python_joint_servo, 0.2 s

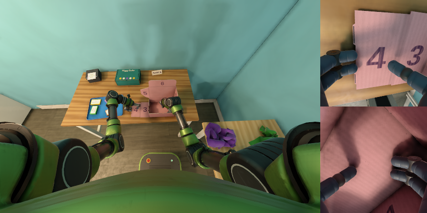R joints -18 5 91 17 -59 146, 537 -53 7, 5 -5 -100, -69 -72 0, 52, tips 0 -35 132, 12 34 134, -12 33 133. L joints 16 14 77 53 -101 82, 534 224 13, 1 -25 -97, 3 -97 25, 45, tips 0 30 129, 12 -32 131, -12 -32 131. Torso joints 640. Base. Head 0 61. Camera 95 1 848, 49 0 -87, 0 -100 0
right.servo_j([-0.310, 0.094, 1.580, 0.304, -1.038, 2.547])
right.gripper.move(0.052)
right.move_thumb(0.000, -0.035, 0.132)
right.move_index(0.012, 0.034, 0.134)
right.move_middle(-0.012, 0.033, 0.133)
left.servo_j([0.273, 0.236, 1.345, 0.933, -1.771, 1.432])
left.gripper.move(0.045)
left.move_thumb(0.000, 0.030, 0.129)
left.move_index(0.012, -0.032, 0.131)
left.move_middle(-0.012, -0.032, 0.131)
torso.move(0.640)
base.move(0.000, 0.000, 0.000)
head.move(0.000, 1.060)

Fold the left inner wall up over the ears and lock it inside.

right.servo_j([-0.317, 0.104, 1.539, 0.285, -1.036, 2.553])
right.gripper.move(0.059)
right.move_thumb(0.000, -0.043, 0.136)
right.move_middle(-0.012, 0.032, 0.134)
left.servo_j([0.321, 0.258, 1.327, 1.080, -1.836, 1.449])
left.gripper.move(0.042)
left.move_index(0.012, -0.028, 0.130)
left.move_middle(-0.012, -0.028, 0.130)
torso.move(0.639)
head.move(-0.003, 1.060)
